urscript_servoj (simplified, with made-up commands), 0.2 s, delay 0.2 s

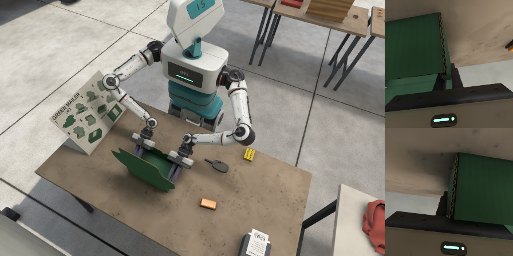R joints 80 22 -124 104 9 -74 119, 565 -93 33, 83 -1 -56, 1 100 1, 10. L joints 81 34 -122 110 5 -68 114, 570 150 49, 83 -1 -56, 1 100 0, 13. Torso joints 361. Base. Camera 981 451 1220, -55 -25 -80, -47 88 4
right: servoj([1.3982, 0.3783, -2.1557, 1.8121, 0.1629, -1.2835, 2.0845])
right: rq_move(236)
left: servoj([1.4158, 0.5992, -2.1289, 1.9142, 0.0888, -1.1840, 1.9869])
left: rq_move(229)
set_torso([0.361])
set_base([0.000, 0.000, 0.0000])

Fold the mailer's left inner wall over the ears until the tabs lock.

right: servoj([1.3713, 0.3700, -2.1766, 1.7873, 0.0907, -1.2987, 2.1169])
right: rq_move(239)
left: servoj([1.3762, 0.6027, -2.1366, 1.8864, -0.0018, -1.1949, 2.0217])
left: rq_move(238)
set_base([0.000, 0.000, 0.0001])
